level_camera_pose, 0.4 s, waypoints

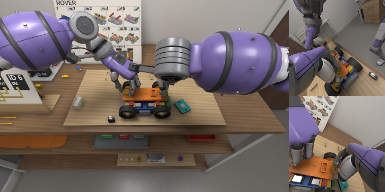R 68 349 323, 0 100 0, 28 0 96, 19, tips 13 27 124, 24 62 125, 6 60 126, -10 43 56. L -64 349 320, 0 100 0, -97 0 25, 19, tips 16 -28 125, 24 -62 125, 6 -62 125, -10 -42 57. Base. Head 0 50. Camera 1254, 0 77 64, 100 0 0
R517587331500600500528500596019t500500500i500500500m500500500r500500500 L484587330500600500403500525019t500500500i500500500m500500500r500500500 B500500500 E500500

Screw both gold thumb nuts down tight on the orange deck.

R517587331500600499457501590028t501496500i500507500m500508500r500498502 L484587330500600499411500454028t499505500i500494500m500493500r500501502
